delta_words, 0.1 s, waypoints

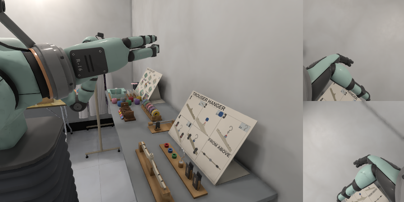R -46 6 301, 16 -13 98, 98 -6 -17, 81, tips 13 -10 103, 18 89 104, 3 90 105. L -68 26 815, 83 -5 -56, -55 11 -83, 81, tips 13 10 103, 18 -89 104, 3 -89 105. Base. Camera 539, 1 34 94, 100 -2 0

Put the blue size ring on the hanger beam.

R right 5 up 2 away 17 tipnear 1 L right 5 down 5 away 16 tipaway 0 B551577500
